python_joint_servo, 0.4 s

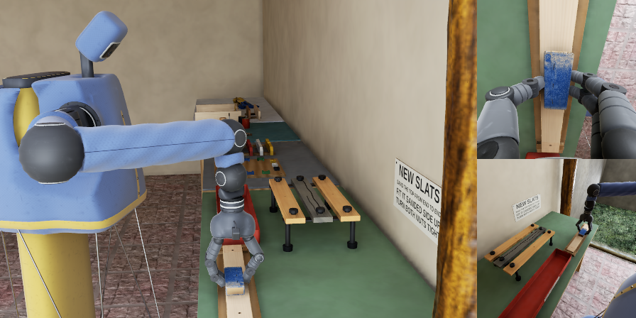R joints 104 63 -104 121 -86 4 -49, 622 -394 51, 0 0 -100, -96 -28 0, 40, tips 0 -31 175, 15 32 177, -15 32 177. Torso joints 599. Base. Camera 926 -1608 650, -22 95 -23, 97 22 -3
arm.servo_j([1.813, 1.099, -1.817, 2.112, -1.495, 0.068, -0.847])
arm.gripper.move(0.040)
arm.move_thumb(0.000, -0.031, 0.175)
arm.move_index(0.015, 0.032, 0.177)
arm.move_middle(-0.015, 0.032, 0.177)
torso.move(0.599)
base.move(0.000, 0.000, 0.000)

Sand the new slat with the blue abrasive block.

arm.servo_j([1.762, 0.956, -1.767, 2.237, -1.471, 0.060, -0.576])
arm.gripper.move(0.025)
arm.move_thumb(0.000, 0.009, 0.157)
arm.move_index(0.015, -0.001, 0.166)
arm.move_middle(-0.015, 0.000, 0.165)
